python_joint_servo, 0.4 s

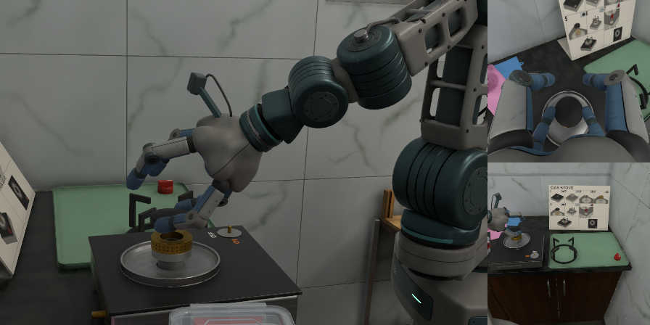R joints -48 18 -12 138 39 12 163, 576 123 178, 74 -28 -61, -66 -51 -56, 77, tips 0 -47 157, 47 0 158, 0 50 158, -49 0 158. Torso joints 554. Base. Camera 558 975 453, -11 -96 -26, -99 10 5
arm.servo_j([-0.844, 0.309, -0.206, 2.412, 0.681, 0.203, 2.846])
arm.gripper.move(0.077)
arm.move_thumb(0.000, -0.047, 0.157)
arm.move_index(0.047, 0.000, 0.158)
arm.move_middle(0.000, 0.050, 0.158)
arm.move_ring(-0.049, 0.000, 0.158)
torso.move(0.554)
base.move(0.000, 0.000, 0.000)

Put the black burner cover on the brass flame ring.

arm.servo_j([-0.846, 0.309, -0.191, 2.424, 0.677, 0.184, 2.864])
arm.gripper.move(0.062)
arm.move_middle(0.000, 0.024, 0.152)
arm.move_ring(-0.024, 0.000, 0.151)
